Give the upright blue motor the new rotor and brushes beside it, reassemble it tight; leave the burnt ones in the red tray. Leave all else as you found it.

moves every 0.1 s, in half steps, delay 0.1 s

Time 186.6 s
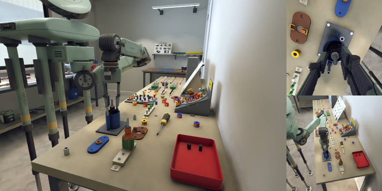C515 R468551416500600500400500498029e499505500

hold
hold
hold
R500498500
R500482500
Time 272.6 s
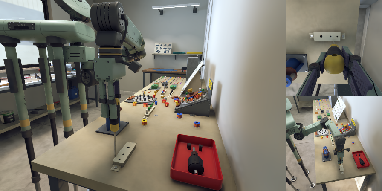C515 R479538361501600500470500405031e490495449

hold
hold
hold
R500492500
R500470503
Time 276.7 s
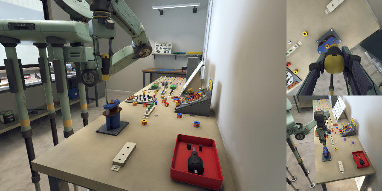C515 R464508406501600499411500454031e500490477

R501508501501616501500e501504501
R501508501503614500500e501504501
R503508500503614500500e503504500
R503508500503616500500e504504502
R503508500501614501500e503502503
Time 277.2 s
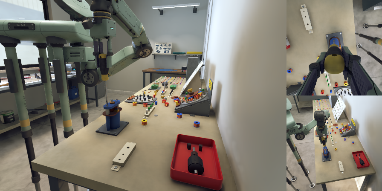C515 R464508406500600499418501557031e500490477

R503508500500616500500e501502504
R503508500500614500500e501504501
R501508499501616499500e503504500
R501508499501614499500e501502499
R501510499500614500500e501502501
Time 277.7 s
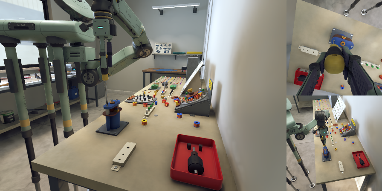C515 R464508406500600500511500599031e500490477

R503510497500616500500e501504501
R503510497500616500500e503504500
R503510497500610500500e503504500
R501510499500578500500e503504500
R501508499500542500500e501502501
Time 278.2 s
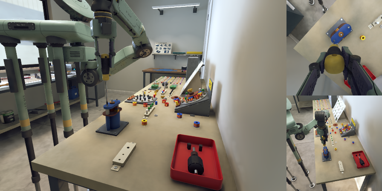C515 R465508406500600500592500539031e500490477

R500502500500506500500e497492508
R500494500500470500500
R499494501500432500500
R499496501500406500500
R499498501500394500500e482466527
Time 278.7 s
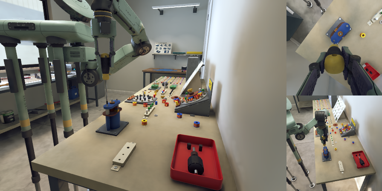C515 R465507406500600500588500547031e498486480

R499498501499390501500e492486512
R500500500499392501500e500498503
R500500500500390500500e500500500
R500500500500390500500e500500497
R499500499500388500500e500500497
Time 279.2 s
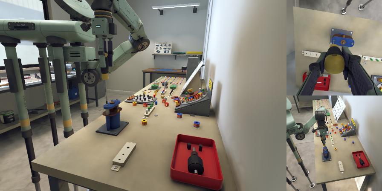C515 R464507406500600500506500600031e495481484

R499500499500390500500e500500497
R499500499500390500500e499500499
R500498500500388500500e499500499
R500498500500388500500e500502497
R500500500500388500500e500500497
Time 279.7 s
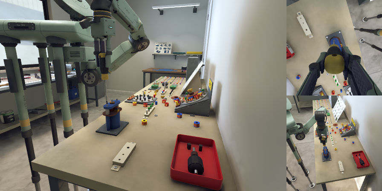C515 R464507406500600500417500555031e495481483

R499500499500388500500e500500497
R499500499500388500500e499500499
R501500499500390500500e500500500
R503500500500388500500e500500500
R501500499500392500500e501500499
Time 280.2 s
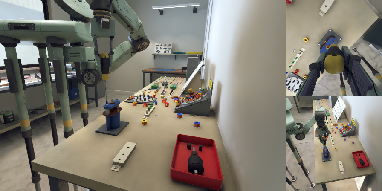C515 R464507406500600500411500455031e495481483

R500500500500388500500e501502499
R500500500500390500500e500500500
R501500501500390500500e499500501
R501500501500396500500e500500500
R500506500500424500500e501500501
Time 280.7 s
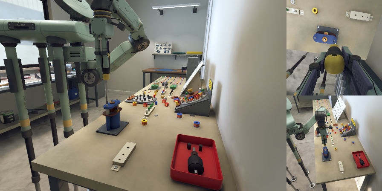C515 R464507406500600500494500400031e495481483

R500512500500458500500
R500510500500482500500
hold
hold
R500510500501548501500e519532480
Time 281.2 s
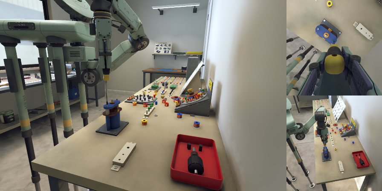C515 R464508406501600500533499405031e495480484

R499510499501596501500e532556463
R499510499501614501500
R500510500501614501500e518538475
R499510501501616501500e509518492
R499510501501616501500e506510500
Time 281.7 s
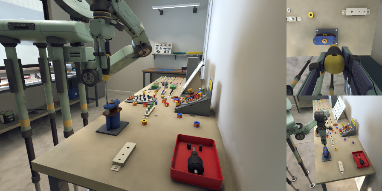C515 R464508406501600500457500410031e499490477

R501510501501618501500e506508500
R501510501501616501500e504506502
R503510500501616501500e504506502
R503510500503618500500e503504500
R503510500503616500500e503504500
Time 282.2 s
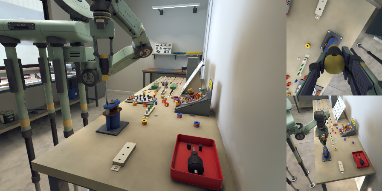C515 R464508406501600499400501496031e500490477

R503510500501618501500e501504501
R503510500501614501500e503504503
R503510500500616500500e503504500
R501510499501618499500e503504500
R501510499501616499500e501504501
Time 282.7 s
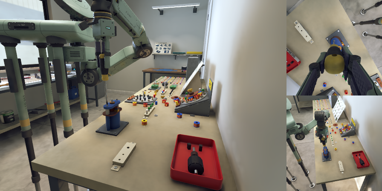C515 R464508406500600499449501586031e500490477

R503510497501618501500e501504501
R504510499501616501500e503504503
R501510499500618500500e504504502
R501510499500616500500e503504500
R502510496500616500500e503504500
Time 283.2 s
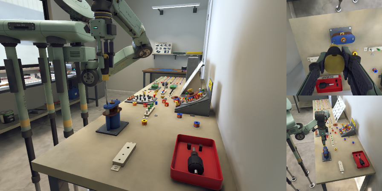C515 R464508406500600500552500586031e500490477

R502510496500610500500e503504500
R500510497500582500500e503506500
R501508499500546500500e503504503
R500502500499506501500e498494510
R501496501499472501500
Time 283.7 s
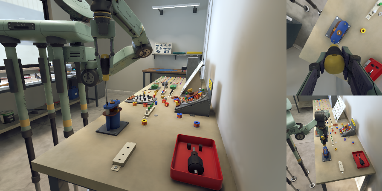C515 R465508406501600500597499523031e500490477

R499494501500434500500
R499496501500404500500
R499498501500394500500e488478516
R500498500499392501500e500498503
R499500499499390501500e501502499
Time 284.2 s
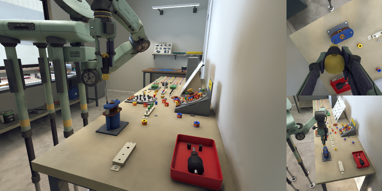C515 R464507406500600500563500578031e496483482

R499500501500388500500e500500500
R499500501500390500500e502504496
R499500499500392500500e500500497
R499500499500390500500e496494501
R499500499500388500500e491486508
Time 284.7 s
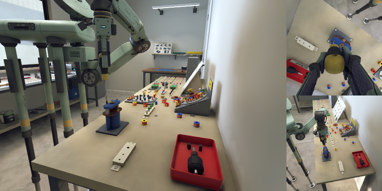C515 R464507406500600500465500594031e496483482

R500500500500392500500e494490508
R501500499500392500500e497496503
R501500499500390500500e500500500
R501500499500390500500e501500499
R499498499500388500500e501500499
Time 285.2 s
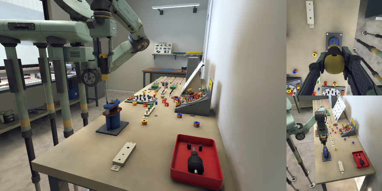C515 R464508406500600500401500517031e495481483

R499500499500388500500e500502500
R500500500500392500500e500502500
R503500500500390500500e500500500
R501498499500390500500e500500500
R500500500500390500500e500500500
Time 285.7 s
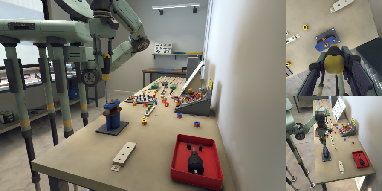C515 R464507406500600500437500423031e495481483

R500500500500392500500e500500500
R501500501500394500500e500500500
R501508501500424500500e500500503
R500514500500456500500e501500504
R500510500500482500500e501500501
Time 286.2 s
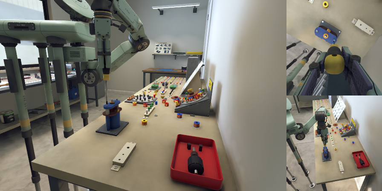C515 R465508406500600500525500403031e495481484

hold
R501510499501500501500
hold
R500510500501508501500
R500510500501550501500
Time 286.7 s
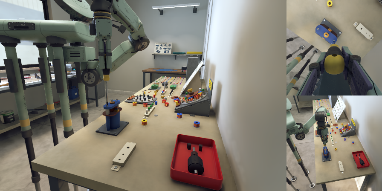C515 R464508406500600500533500406031e495481484

R499510499501592501500
R499510499501612501500e529558460
R499510501501616501500e523546471
R499510501501618501500e512524489
R501510501501618501500e506510500
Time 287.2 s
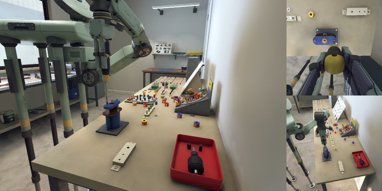C515 R464508406501600500458500409031e499490477

R501510501501618501500e504506502
R501510501501616501500e504506502
R501510501501616501500e503506500
R503510500501614501500e503506500
R503510500501614501500e503504500
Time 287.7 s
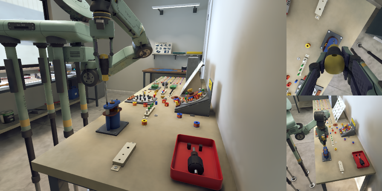C515 R464508406501600499400501496031e500490477

R503510500501616501500e503504500
R501510499501618501500e503504500
R501510499503614500500e503504500
R501510499501618501500e503504500
R503510500501616501500e503504503
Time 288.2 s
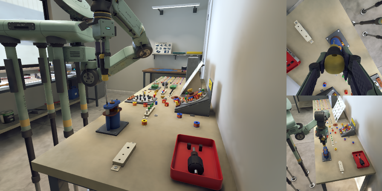C515 R464508406500600500449500586031e500490477

R504510499501618501500e503504503
R503510497500614500500e503504500
R503510497500616500500e501504499
R500510497500616500500e501504499
R500510497500616500500e503504500
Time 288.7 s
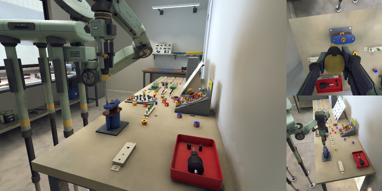C515 R465508406500600500552500586031e500490477

R500510497500614500500e503504500
R500510497500582500500e504506502
R501508499499542501500e503504503
R501502499500504503500e497494508
R501496499500472503500
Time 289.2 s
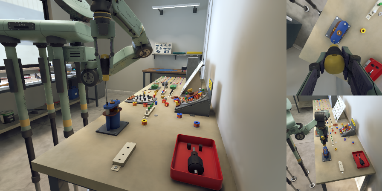C515 R464508406501600500597499522031e500490477

R499494501500436500500
R499496501499406499500
R499498501500392500500e489478518
R499498501500390500500e500498503
R500500500500390500500e503504497
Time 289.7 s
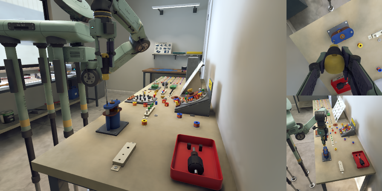C515 R464507406500600500563500577031e496483482

R500500500500390500500e501500501
R497500500500390500500e501504499
R499500499500388500500e500500500
R500500500500390500500e497496503
R500500500500390500500e500498503
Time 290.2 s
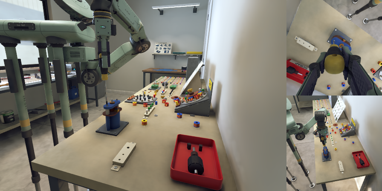C515 R464508406500600500465500594031e496483482

R500500500500386500500e503506497
R499500499500390500500e502504496
R499500499500388500500e499496501
R499498499500392500500e500498500
R500500500500392500500e500502500
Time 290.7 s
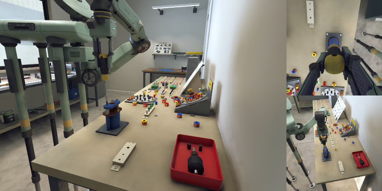C515 R464508406500600500401500515031e496483482

R501500499500390500500e501502499
R501500499500390500500e500500500
R500500500500390500500e493490507
R500500500500388500500e491486511
R501498499500388500500e496492504
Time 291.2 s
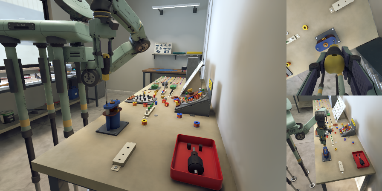C515 R464508406500600500436500423031e496482482

R501500499500388500500e499498501
R503502500500396500500e500500500
R501506501500426500500e500500503
R500512500500456500500
R500510500500482500500
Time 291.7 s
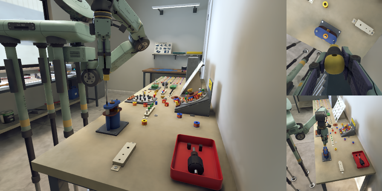C515 R465508406500600500525500403031e495481484

hold
hold
R499510499501548501500e521532481
R497510500500596500500e533554462
R499510499501614501500
